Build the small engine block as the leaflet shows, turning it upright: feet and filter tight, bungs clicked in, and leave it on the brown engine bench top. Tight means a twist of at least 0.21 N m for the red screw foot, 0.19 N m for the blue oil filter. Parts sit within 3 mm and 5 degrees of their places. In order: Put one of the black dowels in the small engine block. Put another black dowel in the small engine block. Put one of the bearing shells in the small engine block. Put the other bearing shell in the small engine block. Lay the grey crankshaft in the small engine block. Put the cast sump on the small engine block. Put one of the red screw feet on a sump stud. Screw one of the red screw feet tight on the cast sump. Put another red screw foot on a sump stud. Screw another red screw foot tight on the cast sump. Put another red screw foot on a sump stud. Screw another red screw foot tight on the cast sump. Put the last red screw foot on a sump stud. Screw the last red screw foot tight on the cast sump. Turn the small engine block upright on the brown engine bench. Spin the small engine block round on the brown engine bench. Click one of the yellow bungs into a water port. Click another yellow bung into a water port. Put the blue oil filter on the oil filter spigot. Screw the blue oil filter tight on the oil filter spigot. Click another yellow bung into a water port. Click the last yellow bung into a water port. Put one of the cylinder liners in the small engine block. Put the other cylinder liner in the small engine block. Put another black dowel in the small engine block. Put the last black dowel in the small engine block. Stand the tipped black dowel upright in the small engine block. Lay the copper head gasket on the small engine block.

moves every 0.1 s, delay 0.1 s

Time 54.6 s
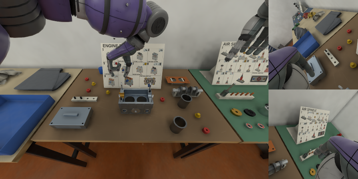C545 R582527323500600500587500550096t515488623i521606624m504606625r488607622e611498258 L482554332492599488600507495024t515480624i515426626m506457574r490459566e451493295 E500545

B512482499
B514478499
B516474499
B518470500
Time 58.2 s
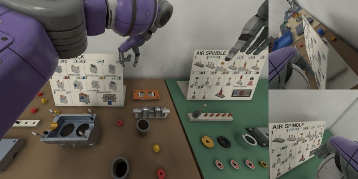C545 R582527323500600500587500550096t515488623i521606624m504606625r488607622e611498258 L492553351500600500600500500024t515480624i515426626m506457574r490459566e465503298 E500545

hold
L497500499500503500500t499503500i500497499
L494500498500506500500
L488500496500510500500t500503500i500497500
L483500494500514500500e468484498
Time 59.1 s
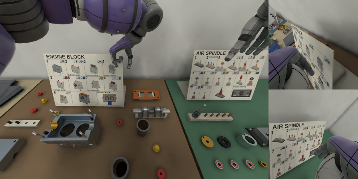C545 R582527323500600500587500550096t515488623i521606624m504606625r488607622e611498258 L481553347500600500595500469029t515484624i515423626m506457574r490459566e444494295 E500545

L479500492500518500500e463492490
L478500492499518500500
L479500492499519500500
L479501492500519499500
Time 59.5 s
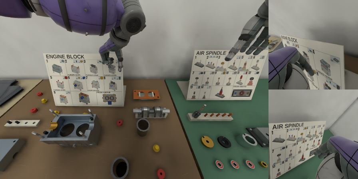C545 R582527323500600500587500550096t515488623i521606624m504606625r487607622e611498258 L472553344500600500583500444029t515484624i515423626m506457574r490459566e428491291 E500545

L479501492500518499500
L479501492500518500500
L479501492500519500500
L479500492500519500500
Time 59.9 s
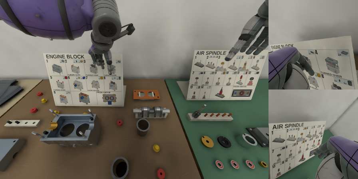C545 R582527323500600500587500550096t515488623i521606624m504606625r488607622e611498258 L465553341500600500567500426029t515484624i515423626m506457574r490459566e416492286 E500545

L478500492500519500500e463515481
L478501492499519500500
L479501492499518500500e465519478
L480500492500518500500e468520477
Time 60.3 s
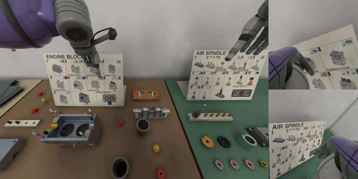C545 R582527323500600500587500550096t515488623i521606624m504606625r488607622e611498258 L455554338500600500543500410029t515484624i515423626m506457574r490459566e400497278 E500545

L479501492501519501500e470520475
L478501492502519502500
L479501492503518503500
L480501492504517503500
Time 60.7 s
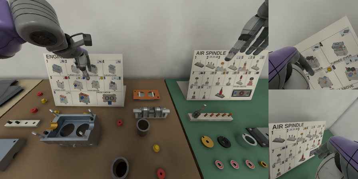C545 R582527323500600500587500550096t515488623i521606624m504606625r488607622e611498258 L445554334498600502514503401029t515484624i515423626m506457574r490459566e385507264 E500545

L480501492504517504500
L480500492504518504500
L479500491504518504500
L480501491504517504500
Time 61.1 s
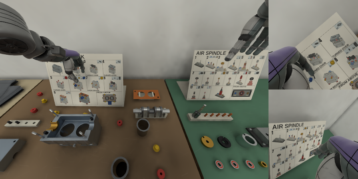C545 R582527323500600500587500550096t515488623i521606624m504606625r488607622e611498258 L438554331494599509490508401029t515484624i515423626m506457574r490459566e379513255 E500545

L479501492504518504500
L479501492504518504500
L478501491504518504500
L479501491504518504500
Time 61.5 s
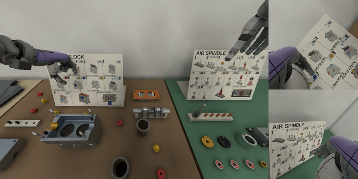C545 R582527323500600500587500550096t515488623i521606624m504606625r488607622e611498258 L429554328491598517464513408029t515484624i515423626m506457574r490459566e374520242 E500545

L479501492504518504500
L479501492504518504500
L479502491504518504500
L479501491504518504500
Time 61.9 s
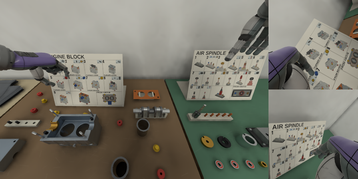C545 R582527323500600500587500550096t515488623i521606624m504606625r488607622e611498258 L420555325491596525441516421029t515484624i515423626m506457574r490459566e372526231 E500545

L479501492504518504500
L478501492504518504500
L479501492504517504500
L482501493504516504500
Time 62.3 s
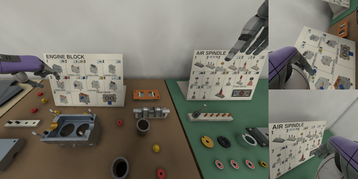C545 R582527323500600500587500550096t515488623i521606624m504606625r488607622e611498258 L411555321494594533421516440029t515484624i515423626m506457574r490459566e371530225 E500545

L487501495503512503500
L491500497501508502500
hold
L499500500
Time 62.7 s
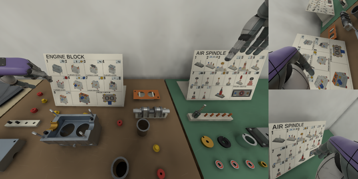C545 R582527323500600500587500550096t515488623i521606624m504606625r488607622e611498258 L405555319497592538411515457029t515484624i515423626m506457574r490459566e371531223 E500545

hold
hold
B500501500
B499503498
B498506496
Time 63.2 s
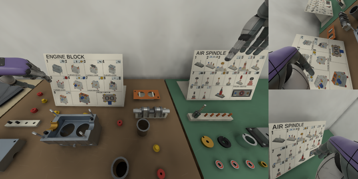C545 R582527323500600500587500550096t515488623i521606624m504606625r488607622e610498258 L404555319497592538411514457029t515484624i515423626m506457574r490459566e371531223 E500545

B497509493
B496513491
B496516490
B495518488
